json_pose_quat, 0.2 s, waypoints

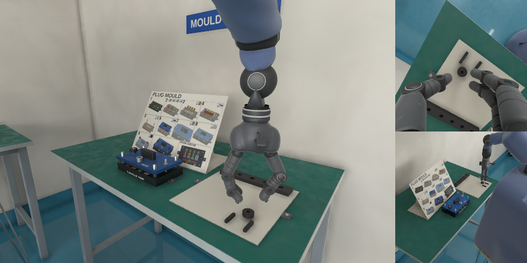R 746 -502 853, -1 0 -100, -76 65 0, 38, tips 0 -31 176, 15 29 178, -15 29 178. Base. Camera 378 -854 1136, 51 82 -26, 85 -53 -1
{"arm": {"position": [0.746, -0.502, 0.853], "rotation": [0.003, 0.420, -0.908, -0.001], "gripper": 0.038, "thumb": [0.000, -0.031, 0.176], "index": [0.015, 0.029, 0.178], "middle": [-0.015, 0.029, 0.178]}, "base": [0.000, 0.000, 0.000]}

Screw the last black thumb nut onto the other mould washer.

{"arm": {"position": [0.745, -0.501, 0.836], "rotation": [0.003, 0.419, -0.908, 0.002]}}
